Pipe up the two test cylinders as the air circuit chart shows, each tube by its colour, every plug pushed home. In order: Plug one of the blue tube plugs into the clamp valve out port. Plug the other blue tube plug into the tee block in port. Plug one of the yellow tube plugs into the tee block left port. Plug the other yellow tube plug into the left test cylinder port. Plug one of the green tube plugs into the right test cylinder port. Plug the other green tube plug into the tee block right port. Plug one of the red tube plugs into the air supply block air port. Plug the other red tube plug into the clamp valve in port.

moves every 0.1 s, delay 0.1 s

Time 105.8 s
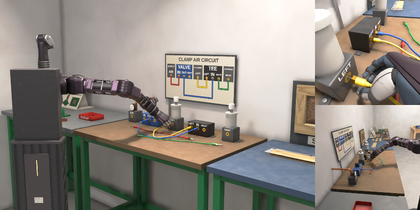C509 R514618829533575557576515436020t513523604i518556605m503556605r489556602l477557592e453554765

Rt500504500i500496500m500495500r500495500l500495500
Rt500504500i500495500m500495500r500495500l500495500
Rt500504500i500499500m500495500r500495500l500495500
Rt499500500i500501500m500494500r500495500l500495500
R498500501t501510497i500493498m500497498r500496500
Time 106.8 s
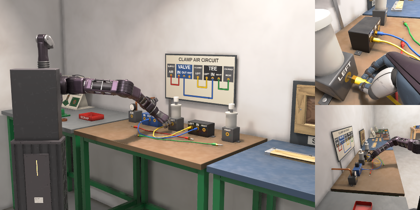C509 R514618829533575557576515436004t514533603i517551605m504548606r489544602l477545592e453554765

R500500504m500487493r500498500l500498500
R502500507t506539472i499472486m501485492
R503500511t507542467i498469484m502483491
R505500512t509544462i498467481m503482490
R506501513
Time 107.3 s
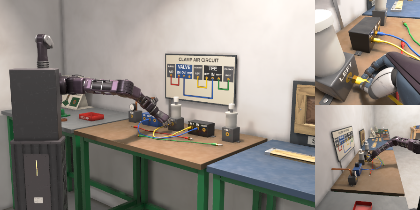C509 R514618830534575556575515436003t513534603i517552606m503549606r489542602l477543592e453554767

R505501513t509544461i498466480m502480489r500499500l500499500
R505503512t506540464r500498500
hold
hold
R504502511
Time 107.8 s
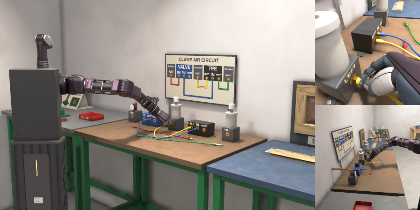C509 R515617831534575556575514436000t517538602i518550605m501549607r489542603l476543592e453554769

R506502513t506540463i497467481m503479488l501499500
R507503512
R509503512
hold
Rt507542462i497468480m503479488r501498499l501499499
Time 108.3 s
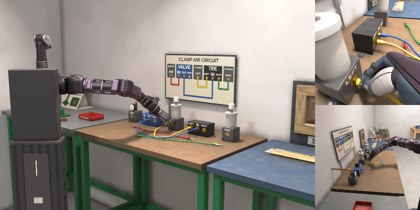C509 R516617832534576556575515435000t516537602i518548606m502549607r489541603l476542592e454554771

hold
hold
hold
R504504509t506539467i497471483m503481490r500499500l500501501
R501504505t502524486i499486493m502492495r499507501l498507501
R500504503t498494501i500504499m501505498r499517501l499516501
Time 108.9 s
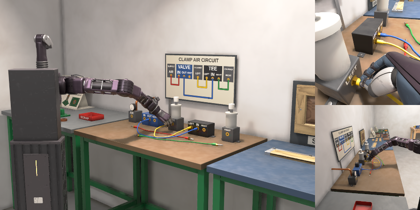C509 R516617832534575556575515436000t516537602i519548606m502549607r489541603l476542592e454554770

R500503502t496481503i500511500m501511499r500519500l501517500
R499502501t495479503i499512500m501510499r501511499
R498499499t496482501i499510500m502508499l501506499
R494490493t499495500i498503500m501502500
R491483488t500501500i499499500m500499500
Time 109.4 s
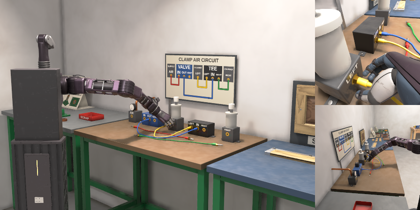C509 R516617832533575557576515436031t512517604i518561605m504561605r489559603l477561592e453554768

R489478484
R487474481
R487472480
R488473481
R490479485
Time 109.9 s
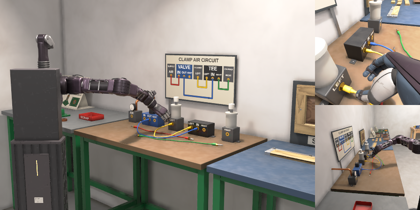C509 R510604822533575557576515436028t512519605i518559605m503559605r489559603l476562592e449551755

R492485490
R495492495
hold
hold
hold
Rt500499500i500501500
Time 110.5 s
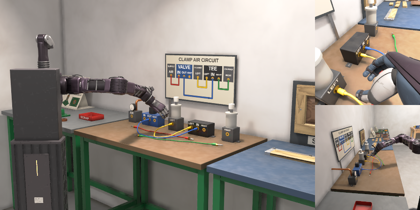C509 R508599817533575557576515436027t512519605i518559605m503559605r489559603l476562592e446549748

Rt500493501i501509502m500505501r500496498l501499500
Rt500483501i501519502m501515502r501484488l503488496
Rt500475499i502525499m502524501r502475470l506474483
Rt501478498i502519497m502524499r502481463l505474468
Rr501492471l504487467
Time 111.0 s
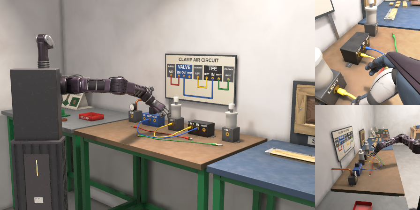C509 R508599817533575557576515436069t512499605i519583606m504579607r491536580l480539581e446549748

Rr500499484l501497478
Rl500500492
Ri500501500r500501497
R498500500498498499500t500515501i500488501m500488500r500501498l500500497
R495501498495493497500
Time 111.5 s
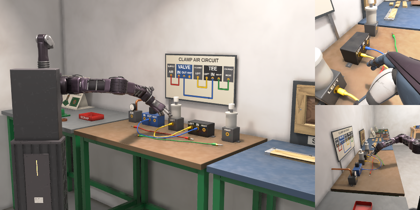C509 R508599817533575557576515437081t513491604i520588605m505589605r491534557l482532553e446549748

R491502495492487495500t500513500i500489500m500489500
R488502493489483494500t499510500i500491500m500488500
R486503492486480493500t500513500i500490500m500488500
R485504492485478492500t500509500i500490500m500488500
R484504492485477491500t500504500i500489500
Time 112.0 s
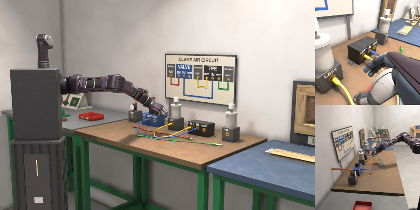C509 R502601814526583550592495460042t513513605i520568606m505567606r491534555l482532550e443545743

R484504492485477491500t500503500i500494500m500495500
R484505492485477492500t500503500i500496500m500496500
R484505492485477492500t500501500m500499500
R484505492485477491500t501512497i499493498m500493498r500500499
R484505493485477492500t500502500i500499500m500499500r501500500
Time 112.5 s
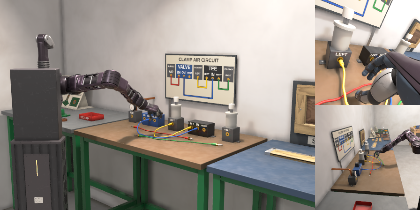C509 R494604808522591535597475506029t513518605i520559606m505560605r491534555l482532550e438539737

R484506492484477492500r500500501
R484506492484477492500
R484506492485477491500
R484507492485477492500
R484507493485478492500
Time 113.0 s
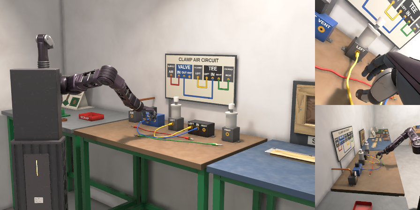C509 R486607803525595518579469553026t513520605i520558606m505559605r492534556l482532550e433533734

R485506493487480493500r500500499
R487505494489483494500
R490504496491487496500
R494502498495492497500
R497501500498497499500
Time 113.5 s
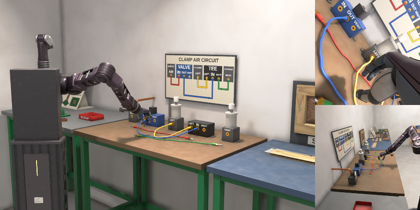C509 R480610799532594507554476581026t513520605i520558606m505559605r492534555l482532550e431530733

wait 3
R499499501
hold
R499499501
R499499502
hold
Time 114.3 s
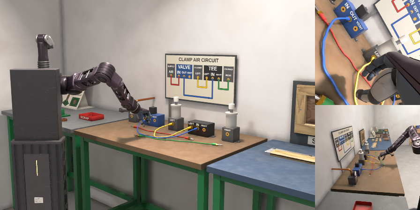C509 R480610799532594507553476582026t513520605i520558606m505559605r492534555l482532550e431529733

R499499501
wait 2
B497498501
B492494502
B486489504
B481484506
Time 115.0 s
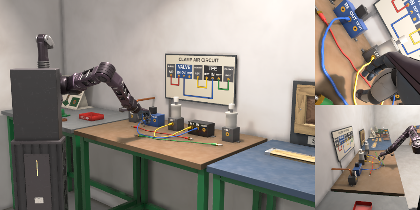C509 R481610799532594507553476582026t513520605i520558606m505559605r492534555l482532550e432529732

B475480508
R499500500 B470476510
B465472511
B461469512
B457466514
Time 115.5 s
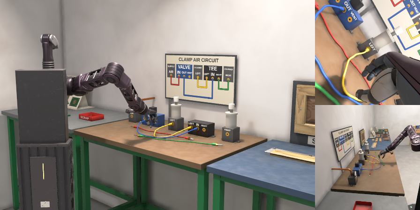C509 R492610789532594508550476583026t513520605i520558606m505559605r492534555l482532550e445529721

B454463515
B451460516
B449458516
B447456517
B446456517
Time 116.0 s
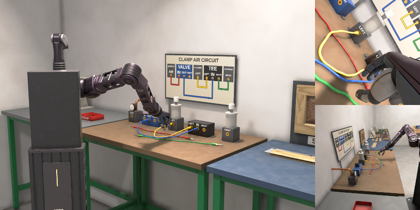C509 R512610772532594510545476586026t513520605i520558606m505559605r492534555l482532550e469529702

B445455518
B444455518
B445455518
B446456517
B448457517
